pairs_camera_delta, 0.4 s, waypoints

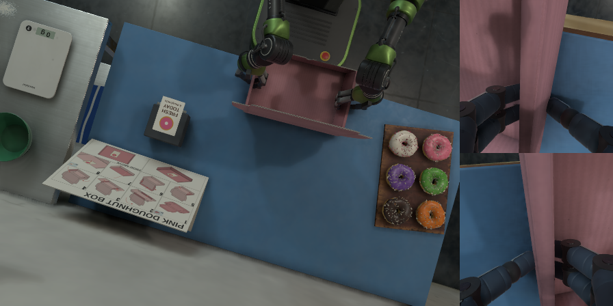R 73 -241 1364, 4 31 95, 96 25 -12, 3, tips 0 -8 140, 12 12 144, -12 13 144. L 387 -160 1361, -35 19 92, 92 26 30, 19, tips 0 17 143, 12 -19 146, -12 -19 146. Base. Camera 1377, 0 -3 -100

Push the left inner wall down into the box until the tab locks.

R: position x=+1 y=-3 z=+12 rotation rx=+0.8 ry=+0.1 rz=+0.0 grip=-3 thumb thumb_x=+0 thumb_y=+18 thumb_z=-10 index index_x=+0 index_y=-16 index_z=-7 middle middle_x=+0 middle_y=-18 middle_z=-8 | L: position x=+1 y=+0 z=-1 rotation rx=+3.4 ry=-13.3 rz=+0.4 grip=-15 thumb thumb_x=+0 thumb_y=-16 thumb_z=-6 index index_x=+0 index_y=+13 index_z=-5 middle middle_x=+0 middle_y=+14 middle_z=-5 | base forward=+0 left=+0 turn_left=+0.0
